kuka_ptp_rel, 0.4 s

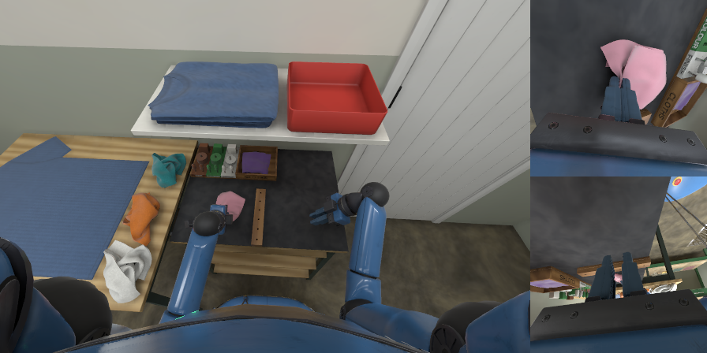R joints 12 2 110 41 -115 -85, 430 -157 90, 0 60 -80, -100 0 0, 15. L joints -9 -16 120 -5 -73 -82, 450 178 39, 53 0 -85, 85 -1 53, 4. Torso joints 619. Head 3 54. Camera 103 4 794, 58 3 -81, 5 -100 0

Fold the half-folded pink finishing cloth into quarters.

L: PTP_REL {A1 -0.29, A2 -0.08, A3 -0.11, A4 -0.40, A5 -0.02, A6 0.95}
L: GRIP(14.6)
